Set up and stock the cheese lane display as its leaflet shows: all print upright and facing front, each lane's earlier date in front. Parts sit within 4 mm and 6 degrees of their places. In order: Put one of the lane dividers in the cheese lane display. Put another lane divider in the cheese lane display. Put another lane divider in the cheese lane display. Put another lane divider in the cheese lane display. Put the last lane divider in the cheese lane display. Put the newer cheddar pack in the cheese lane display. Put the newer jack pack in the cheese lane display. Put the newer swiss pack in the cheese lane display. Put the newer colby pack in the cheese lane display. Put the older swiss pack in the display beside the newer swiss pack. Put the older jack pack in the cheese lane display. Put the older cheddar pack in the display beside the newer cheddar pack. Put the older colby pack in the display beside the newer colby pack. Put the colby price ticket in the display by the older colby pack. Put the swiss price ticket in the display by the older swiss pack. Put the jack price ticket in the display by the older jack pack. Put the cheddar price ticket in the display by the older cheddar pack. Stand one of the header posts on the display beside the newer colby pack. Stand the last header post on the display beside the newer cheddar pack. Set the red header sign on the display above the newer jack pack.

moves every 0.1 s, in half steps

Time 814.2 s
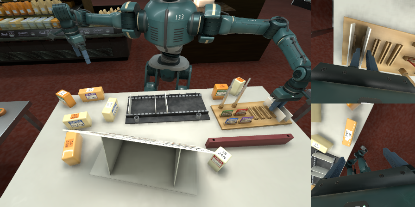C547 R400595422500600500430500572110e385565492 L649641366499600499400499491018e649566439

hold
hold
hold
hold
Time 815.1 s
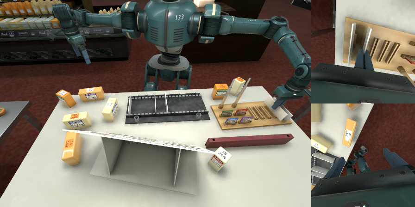C547 R400595422500600500430500572110e385565492 L649636366499600499400499491002e649566440

L474428488
L447432473
L424450462
L408474457
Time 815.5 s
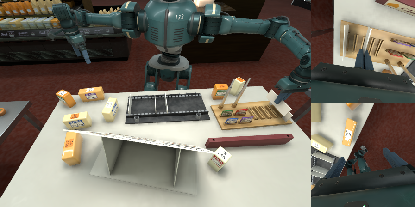C547 R400595422500600500430500572110e385565492 L640623362499600499400499491002e649565436

L402492459500502500500
L398498463
L397500468
L394500476
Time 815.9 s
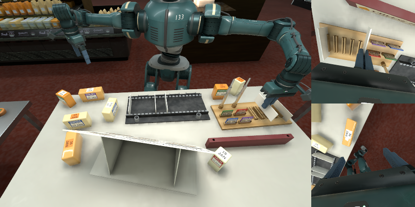C547 R400595422500600500430500572110e385565492 L619621354499600500400499492002e645564424

L392500484500502500500
Re500502500 L392500492e473488444
L393500503e472486448
L394498512e474488454
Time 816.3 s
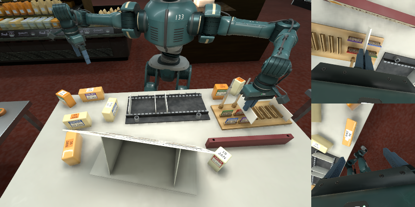C547 R400595422500600500430500572110e385565491 L596621351500600500400500493002e640562412

L395500522
L396500531500502500500
L400500540
L402500547
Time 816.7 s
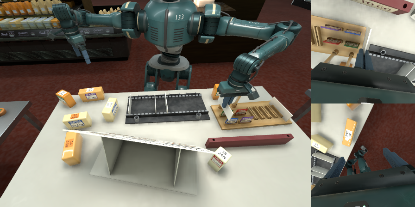C547 R400595422500600500430500572110e385565491 L574621357500600500400500494002e634561402

L408500555e466490460
L410500562e462488459
L414500568e457492457
L418504571500502500500e451494456
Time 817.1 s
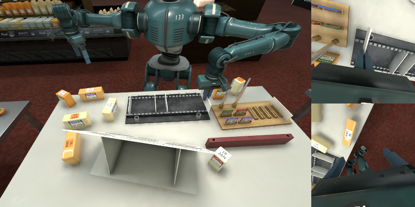C547 R400595422500600500430500572110e385565491 L555622370500600500400500494002e626559393

L427518568
L438542558
L456552541
L478548523
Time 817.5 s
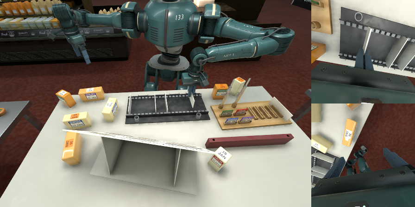C547 R400595422500600500430500572110e385565491 L542629382501600500400501495002e615561385

L494530506
L498514501
L500504500
hold
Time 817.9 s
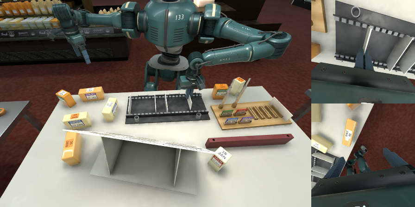C547 R400595422500600500430500572110e385565491 L541633383500600500400500495002e614564384

hold
L501506496499500502500
L502514494
L501522496499502502500
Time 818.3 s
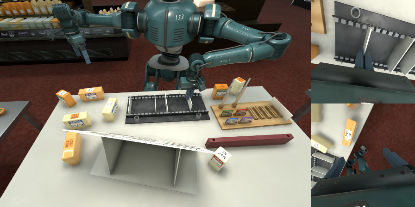C547 R400595422500600500430500572110e385565491 L541635382499600500400499495002e615564384

L500526500
L499528502
L498524499
L500520500
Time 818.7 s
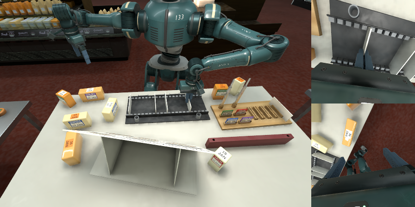C547 R400595422500600500430500572110e385565491 L541640382499600500400499496002e614567384

L500516500
L500510500
hold
hold
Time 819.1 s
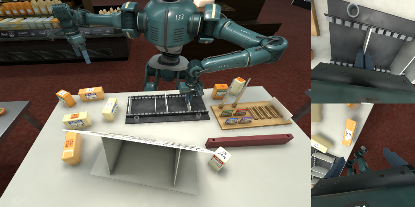C547 R400595422500600500430500572110e385565491 L541642382499600500400499495002e614568384

L500502500500500500516
hold
hold
hold
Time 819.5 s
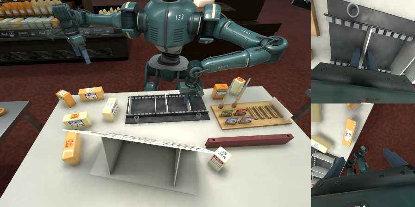C547 R400595422500600500430500572110e385565491 L541642382499600500400499495018e614568384

L500490500
L500476500e500484500
L501458498e504472501
L501446498
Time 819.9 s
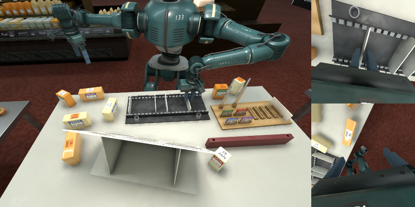C547 R400595422500600500430500572110e385565491 L541636382499600500400499495018e614565384

L514440488
L537444469
L559458449500498500500
L576478437
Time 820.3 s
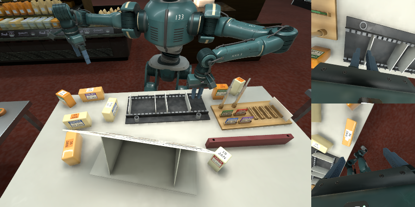C547 R400595422500600500430500572110e385565491 L550626375499600500400499495018e621561389

L586494432
L593500434
L596500439501498498500
L599500444
